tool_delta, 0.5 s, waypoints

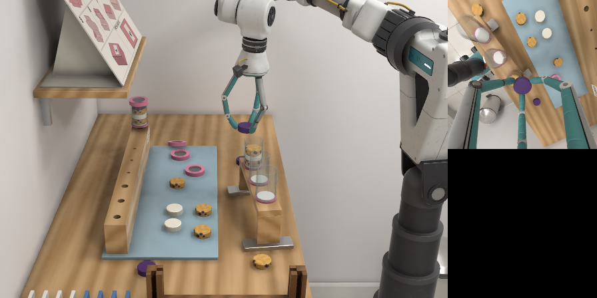R 65 645 1482, -6 100 3, -53 -5 84, 38, tips 0 -25 199, 22 13 199, -22 12 200. Base. Camera 868, 1 43 90, 100 -1 0

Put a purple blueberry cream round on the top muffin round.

R477488511501498500496t500502500i498499499m502499499 B500500500
